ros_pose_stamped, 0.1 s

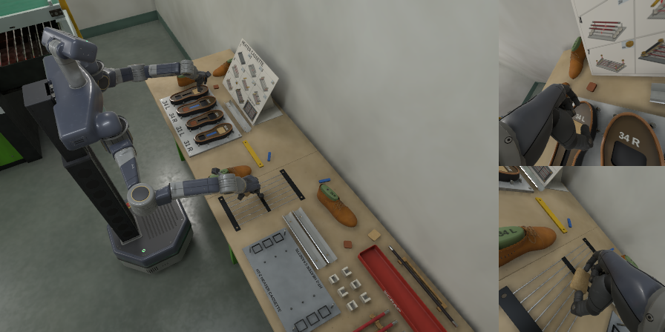R 491 -520 942, 2 0 -100, 94 33 2, 27, tips 16 18 107, 16 75 107, 7 44 69, -10 41 61, -22 40 55. L 601 258 924, -1 -1 -100, -70 -72 1, 26, tips 16 -18 107, 16 -75 108, 6 -43 74, -10 -41 66, -21 -39 60. Base. Camera 164 -1225 2129, 27 55 -79, 89 -46 -2
right_pose: {position: {x: 0.4914, y: -0.5199, z: 0.9419}, orientation: {x: 0.577, y: 0.817, z: 0.006, w: 0.006}}
right_gripper: {position: 0.0266}
right_thumb: {thumb_x: 0.0159, thumb_y: 0.0182, thumb_z: 0.1068}
right_index: {index_x: 0.0162, index_y: 0.0753, index_z: 0.1074}
right_middle: {middle_x: 0.0066, middle_y: 0.0442, middle_z: 0.0686}
right_ring: {ring_x: -0.0096, ring_y: 0.0412, ring_z: 0.0607}
right_little: {little_x: -0.0216, little_y: 0.0403, little_z: 0.0551}
left_pose: {position: {x: 0.6010, y: 0.2575, z: 0.9240}, orientation: {x: 0.927, y: -0.376, z: -0.002, w: 0.004}}
left_gripper: {position: 0.0263}
left_thumb: {thumb_x: 0.0161, thumb_y: -0.0181, thumb_z: 0.1066}
left_index: {index_x: 0.0165, index_y: -0.0754, index_z: 0.1078}
left_middle: {middle_x: 0.0064, middle_y: -0.0434, middle_z: 0.0739}
left_ring: {ring_x: -0.0098, ring_y: -0.0405, ring_z: 0.0661}
left_little: {little_x: -0.0211, little_y: -0.0393, little_z: 0.0598}
base: {forward: 0.0000, left: 0.0000, turn_left: 0.000}

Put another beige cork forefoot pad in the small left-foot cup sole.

right_pose: {position: {x: 0.4998, y: -0.4591, z: 0.9438}, orientation: {x: 0.522, y: 0.853, z: 0.007, w: 0.005}}
right_gripper: {position: 0.0228}
right_thumb: {thumb_x: 0.0168, thumb_y: 0.0198, thumb_z: 0.1064}
right_index: {index_x: 0.0164, index_y: 0.0725, index_z: 0.1068}
right_middle: {middle_x: 0.0066, middle_y: 0.0438, middle_z: 0.0689}
right_ring: {ring_x: -0.0096, ring_y: 0.0413, ring_z: 0.0606}
right_little: {little_x: -0.0213, little_y: 0.0403, little_z: 0.0551}
left_pose: {position: {x: 0.6467, y: 0.2834, z: 0.9203}, orientation: {x: 0.967, y: -0.256, z: 0.002, w: 0.000}}
left_gripper: {position: 0.0261}
left_thumb: {thumb_x: 0.0162, thumb_y: -0.0178, thumb_z: 0.1067}
left_index: {index_x: 0.0165, index_y: -0.0755, index_z: 0.1079}
left_middle: {middle_x: 0.0064, middle_y: -0.0434, middle_z: 0.0740}
left_ring: {ring_x: -0.0098, ring_y: -0.0406, ring_z: 0.0655}
left_little: {little_x: -0.0209, little_y: -0.0394, little_z: 0.0600}
base: {forward: 0.0000, left: -0.0002, turn_left: 0.000}
